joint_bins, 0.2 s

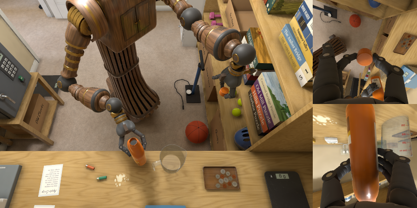R joints -8 38 118 -1 -50 -47, 596 -434 142, 88 -25 -42, 27 96 0, 54, tips 0 -36 145, 23 34 147, 0 36 147, -23 35 147. L joints 83 -19 26 -2 -109 164, 726 11 300, 0 0 -100, 83 -56 0, 32, tips 0 26 144, 23 -84 143, 0 -24 146, -23 -84 143. Torso joints 811. Camera 863 -538 1056, -36 33 -87, 70 71 -2

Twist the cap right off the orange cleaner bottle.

138 127 110 118 128 140 80 128 128 128 128 128 128 128 128 128 128 128 128 128 128 129 128 128 128 36 128 128 128 128 128 128 128 128 128 128 128 128 128
